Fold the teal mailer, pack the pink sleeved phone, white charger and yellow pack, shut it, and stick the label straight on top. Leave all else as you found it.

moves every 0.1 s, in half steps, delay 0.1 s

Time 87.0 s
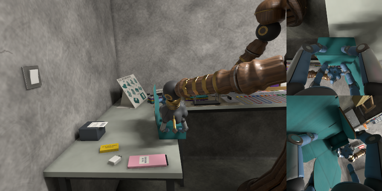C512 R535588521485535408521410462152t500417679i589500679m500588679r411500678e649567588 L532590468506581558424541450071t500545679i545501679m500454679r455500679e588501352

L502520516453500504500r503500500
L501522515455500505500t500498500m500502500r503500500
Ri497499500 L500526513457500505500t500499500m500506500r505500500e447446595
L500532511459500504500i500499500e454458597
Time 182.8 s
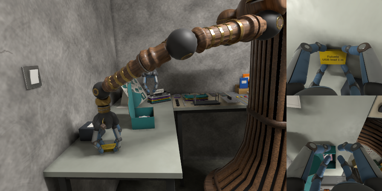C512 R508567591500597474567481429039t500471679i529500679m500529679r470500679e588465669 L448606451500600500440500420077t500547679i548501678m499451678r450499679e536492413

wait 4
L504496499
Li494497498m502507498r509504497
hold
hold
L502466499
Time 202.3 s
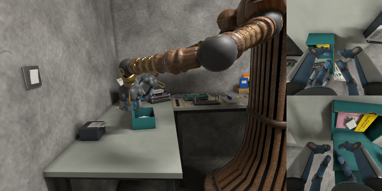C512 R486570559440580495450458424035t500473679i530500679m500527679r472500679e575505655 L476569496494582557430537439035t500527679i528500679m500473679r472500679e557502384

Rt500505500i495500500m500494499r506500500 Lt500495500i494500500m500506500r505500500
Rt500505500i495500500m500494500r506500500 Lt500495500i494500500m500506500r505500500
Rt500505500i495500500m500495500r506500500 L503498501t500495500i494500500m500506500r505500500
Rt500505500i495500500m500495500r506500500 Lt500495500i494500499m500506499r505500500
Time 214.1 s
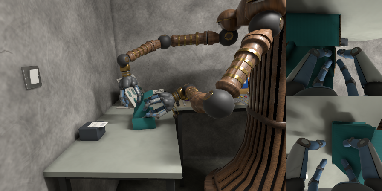C512 R474574536511599500572492431083t500449679i551500679m499551679r449500679e542475603 L498581509407537498528566431031t500526679i524500679m500476679r475500679e567548407

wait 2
Rm502502501
hold
L509496501
Rm503502501 L515492501
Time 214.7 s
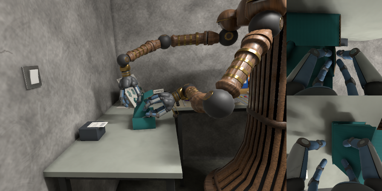C512 R474574536511599500572492431083t500449679i551500679m499552679r449500679e542475603 L498581509407537498528566431028t500524679i524500679m500476679r476500679e567548407

L530488500
L545482501t500503500i503500500m500498500r497500500
L558476497500500494500t500506500i506500500m500495500r494500500e506502500
L565470492500500483500e509502495
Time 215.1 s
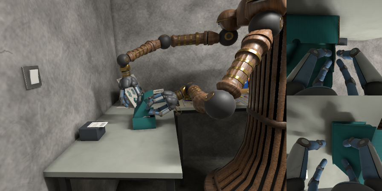C512 R474574536511599500572492431084t500449679i551500679m500552679r449500679e542475603 L504579509407537498528567431029t500524679i525500679m500475679r476500679e568549407

L565462492500500470500e511508500
L561456498499498460500e506518517
L542450511499500456500e497522539
R503500501m501501500 L522450522500500458500e484520557
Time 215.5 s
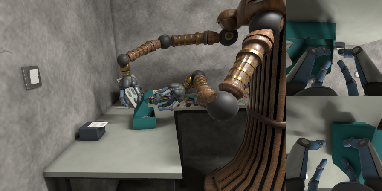C512 R474574536511599500572492431084t500449679i551500679m500552679r449500679e542475603 L518572507417555498541559431039t500529679i530500679m500471679r470500679e570551407

L511462519500500468500e473506550
L505476515499500479500e463480528
L504480511501500485500e438436505
L506480511501500485500e423406493
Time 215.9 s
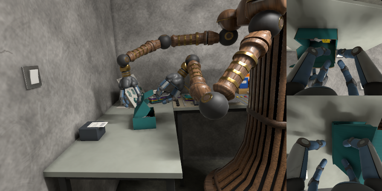C512 R474574536512599500572492431084t500449679i551500679m500552679r449500679e542475603 L522564511433575499554547431039t500530679i530500679m500471679r470500679e564551416

L505480509499500485500e441426501
Rm501502500 L505476513500500481500e459450510
L507466519501500472500e454442520
L509456525500500464500e447430523
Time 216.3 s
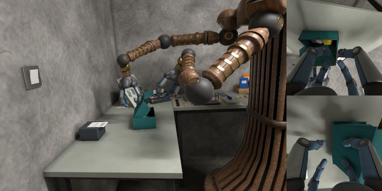C512 R474574536511599500572492431083t500449679i551500679m500551679r449500679e542475603 L523560513443582499560540431039t500530679i530500679m500471679r470500679e551536417

L505454528500502458500e449424524
L502458531502502457500e456422520
Rm500502500 L492472537503500459500e460420520
L481488543501500461500e465422521
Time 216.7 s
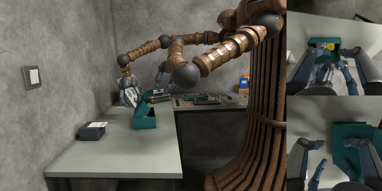C512 R474574536511599500572492431084t500449679i551500679m500552679r449500679e542475603 L525551520473596499569519430039t500530679i530500679m500471679r470500679e538515424

L472502546502500463500e469428526
L466512543501500468500e474438528
Rm501502501 L476510528502500480500e485462518
Le497490503
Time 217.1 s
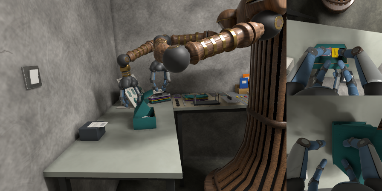C512 R474574536511599500572492431084t500449679i551500679m500552678r449500679e542475603 L519552530498600499572501431039t500530679i530500679m500471679r470500679e532502429

L502500499
hold
Rm501502501
hold
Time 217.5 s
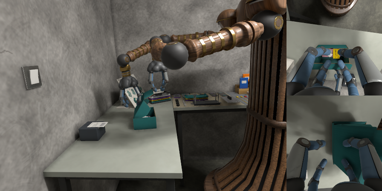C512 R474574536511599500572492431084t500449679i551500679m500552679r449500679e542475603 L519552530499600500572500430039t500530679i530500679m500471679r470500679e532502429

L500500500
hold
Rm501501501
hold
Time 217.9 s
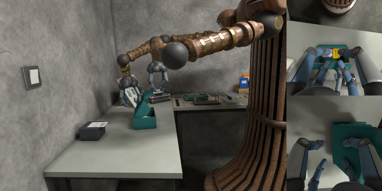C512 R474574536512599500572492431084t500449679i551500679m500552679r449500679e542475603 L519552530499600500572500430039t500530679i530500679m500471679r470500679e532502429

hold
R509500501 L507514502e498490501
R512500504 L512530504e497480497
R510498505m501502500 L511534502e499492498
R505498502 L509534501e503512497
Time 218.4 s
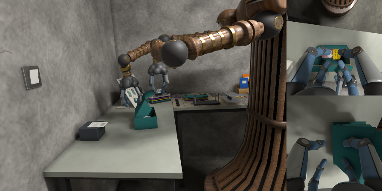C512 R476574537511599500572492431084t500449679i551500679m500552680r449500679e542475604 L520557530499600500572500430039t500530679i530500679m500471679r471501679e532500428

L506534500e505520496
L504536501
Ri502500500 L500534500m499499500r499498501
Rm501501499 L497534499
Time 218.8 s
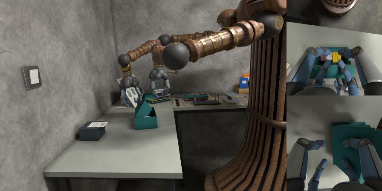C512 R476574537511599500572492431084t500449679i551500679m500552679r449500679e542475605 L521565530499600500572500431039t500530679i530500679m501471679r471501678e533502428

Ri501500500 L494534500r498498501
L487534500
Rm500500501 L484530501r497498501
L479528501
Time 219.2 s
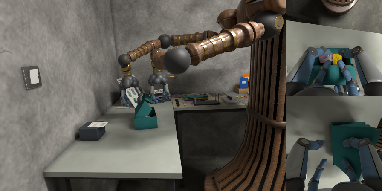C512 R476574537511599500572492431085t500449679i552500678m501553678r449500679e542475605 L518573530499600500572500431039t500530679i530500679m500471678r471501679e534508428

Rm499499500 L479524501501500497500m499499501
L481520500501500496500r497497501
L483508500501500496500m500499501e498498507
L485496501
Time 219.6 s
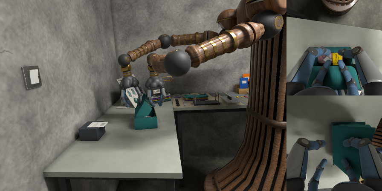C512 R476574537511599500572492431083t500449679i552499678m500551679r449500679e542475605 L513577530502600500572498431040t500530679i530500679m500470679r471500679e534509429

L487484500501502497500
Rm501501501 L492478501501502502500
Ri501502501m502502501 L494484500500500519500
Ri502502501 L498498501500500536500
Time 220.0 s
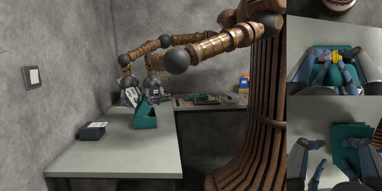C512 R475574537511599500572492431082t500449679i551498678m499550678r449500679e542475604 L511574530500600500572500430040t500530679i530500679m500470679r471500679e534507429

Ri502503501 L503504501499500545500m499499500
R506502500m503503501 L506506500499500545500e498490494
R513506500 L511514500499500534500m499499500r497498501
R519510500i502503501m503503501 L513522500500500523500
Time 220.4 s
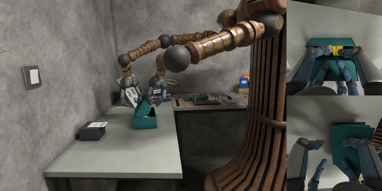C512 R476574537511599501572492431083t500449679i551499679m499551679r449500679e542475604 L510575530469595499568522431040t500530679i530500679m500470679r471500679e534505427

R521512499499500503500i503504501 L513526500499500522500
R521512499m503504501 L515528499500500523500m499499500r496498501
R520512502499500504500 L515528501500500523500
R517514500m503504501 L513528500499502522500
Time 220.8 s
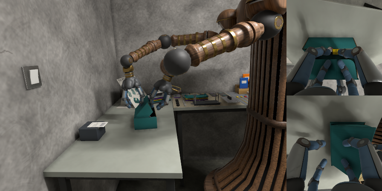C512 R479576537509600500572493431083t500449679i552500679m500551679r449500679e543475608 L513582530451587499563535431039t500530679i530500679m500471678r470500679e534509429

R517514500499500504500m503504501 L511528500498502520500e499510515
R517514500 L509526501500500517500
R515514501499500504500 L509526501501500515500
R515516501499500504500m503505501e501500504 L511526500500500511500
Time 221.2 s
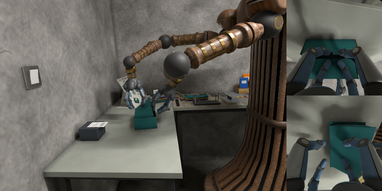C512 R481578537506600500572495431083t500449679i552500679m500551679r449500679e544475610 L514588530440580499558543430039t500530679i530500679m500471678r470500679e535513431

R513512500i502503501e499500498 L508514499m500498501
Re499508498 L502502499
L500498500500500500500
hold
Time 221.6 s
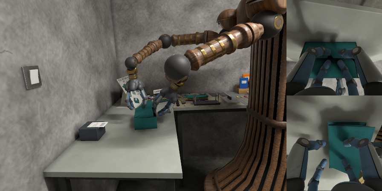C512 R482579537505600500572496431084t500449679i552500679m501552679r449500679e544474611 L515590530438578499557544430039t500530679i530500679m500471679r470500679e535514432

hold
R511506502501502502500m502505501 L500498500
R516508503 L500500500
R518508502499502504500m502505501 L502500499
